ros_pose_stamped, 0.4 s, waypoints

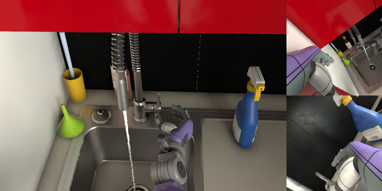R 713 -278 131, 83 53 -15, 53 -85 -7, 41, tips 15 20 124, 21 76 125, 4 75 125, -13 79 122. L 290 20 590, 0 0 -100, -100 0 0, 96, tips 15 12 123, 21 -106 124, 4 -106 125, -13 -107 122. Camera 10 -316 884, 71 10 -69, 9 -99 -5
right_pose: {position: {x: 0.7126, y: -0.2783, z: 0.1315}, orientation: {x: -0.734, y: -0.188, z: -0.620, w: 0.204}}
right_gripper: {position: 0.0406}
right_thumb: {thumb_x: 0.0150, thumb_y: 0.0197, thumb_z: 0.1239}
right_index: {index_x: 0.0209, index_y: 0.0757, index_z: 0.1246}
right_middle: {middle_x: 0.0039, middle_y: 0.0749, middle_z: 0.1254}
right_ring: {ring_x: -0.0130, ring_y: 0.0791, ring_z: 0.1218}
left_pose: {position: {x: 0.2905, y: 0.0198, z: 0.5895}, orientation: {x: 0.707, y: -0.707, z: 0.000, w: 0.001}}
left_gripper: {position: 0.0960}
left_thumb: {thumb_x: 0.0150, thumb_y: 0.0120, thumb_z: 0.1231}
left_index: {index_x: 0.0211, index_y: -0.1056, index_z: 0.1242}
left_middle: {middle_x: 0.0040, middle_y: -0.1062, middle_z: 0.1253}
left_ring: {ring_x: -0.0126, ring_y: -0.1069, ring_z: 0.1215}

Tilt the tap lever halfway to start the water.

right_pose: {position: {x: 0.6757, y: -0.2881, z: 0.1295}, orientation: {x: -0.732, y: -0.189, z: -0.621, w: 0.205}}
right_gripper: {position: 0.0403}
right_thumb: {thumb_x: 0.0146, thumb_y: 0.0189, thumb_z: 0.1244}
right_index: {index_x: 0.0214, index_y: 0.0746, index_z: 0.1256}
right_middle: {middle_x: 0.0037, middle_y: 0.0749, middle_z: 0.1253}
right_ring: {ring_x: -0.0130, ring_y: 0.0755, ring_z: 0.1218}
left_pose: {position: {x: 0.2902, y: 0.0198, z: 0.5896}, orientation: {x: 0.707, y: -0.707, z: 0.000, w: 0.001}}
